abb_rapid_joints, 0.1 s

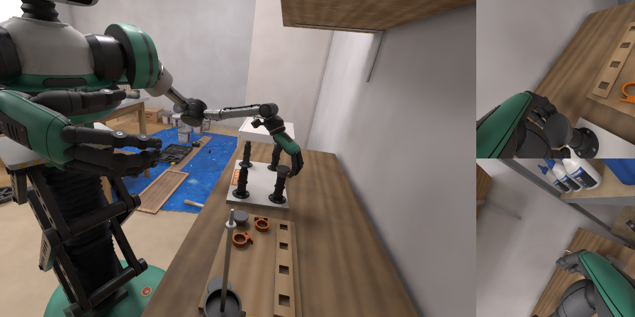R joints 17 16 -4 134 51 -71 94, 459 -52 410, 17 99 -3, 91 -17 -39, 96, tips 15 -12 123, 21 106 124, 4 106 125, -13 107 122, -28 104 102. L joints 5 47 14 96 52 -69 -8, 481 476 141, 0 0 -100, -100 3 0, 48, tips 15 -15 124, 21 -78 125, 4 -78 125, -13 -79 122, -28 -80 109. Torso joints 316. Base. Camera 748 -215 503, -51 75 -42, 80 59 9
T_ROB_R: MoveAbsJ [17.2,15.8,-3.9,133.8,50.6,-71.0,94.3], vmax, fine, tool0;
T_ROB_R: g_MoveTo 96.0;
T_ROB_R: Set_thumb [15.0,-12.0,123.1];
T_ROB_R: Set_index [21.1,105.7,124.2];
T_ROB_R: Set_middle [4.0,106.3,125.3];
T_ROB_R: Set_ring [-12.5,106.7,121.6];
T_ROB_R: Set_little [-28.1,104.4,102.2];
T_ROB_L: MoveAbsJ [4.8,47.4,14.4,95.5,52.0,-69.3,-7.9], vmax, fine, tool0;
T_ROB_L: g_MoveTo 47.6;
T_ROB_L: Set_thumb [14.8,-15.4,123.9];
T_ROB_L: Set_index [21.0,-78.1,125.2];
T_ROB_L: Set_middle [4.2,-78.1,125.4];
T_ROB_L: Set_ring [-12.5,-78.9,121.7];
T_ROB_L: Set_little [-27.9,-80.3,108.8];
Set_torso [316.3];
Set_base [0.0,0.0,0.0];

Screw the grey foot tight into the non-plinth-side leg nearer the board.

T_ROB_R: MoveAbsJ [17.3,15.8,-3.8,133.8,50.6,-71.0,94.3], vmax, fine, tool0;
T_ROB_L: MoveAbsJ [5.3,43.5,12.1,101.6,31.3,-74.4,21.3], vmax, fine, tool0;
T_ROB_L: g_MoveTo 47.7;
T_ROB_L: Set_thumb [14.6,-15.3,123.9];
T_ROB_L: Set_index [20.8,-77.5,125.3];
T_ROB_L: Set_middle [4.3,-78.1,125.3];
T_ROB_L: Set_ring [-12.5,-78.6,121.7];
T_ROB_L: Set_little [-27.9,-80.5,108.8];
